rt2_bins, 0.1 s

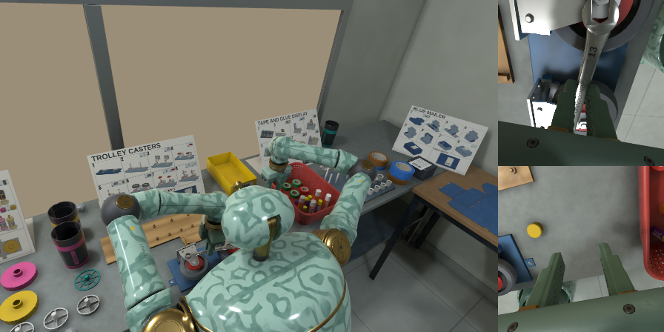R 468 -324 176, 1 0 -100, -1 -100 0, 40. L 402 -12 80, 1 12 -99, -99 15 1, 13. Base. Camera -184 315 926, 64 -50 -58, -55 -83 10

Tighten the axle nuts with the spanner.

0 128 128 128 128 128 128 163 127 127 128 128 128 128 255 128 128 128
